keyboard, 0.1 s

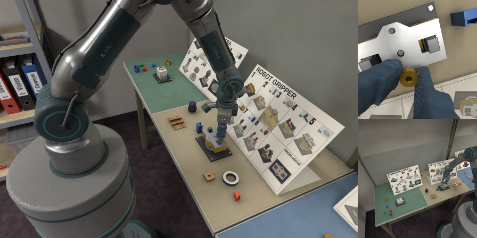R 169 630 702, 2 99 13, 19 -14 97, 21. Base. Camera 706, 0 63 77, 100 0 0

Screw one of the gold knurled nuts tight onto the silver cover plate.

> d2 s1 e11 x5
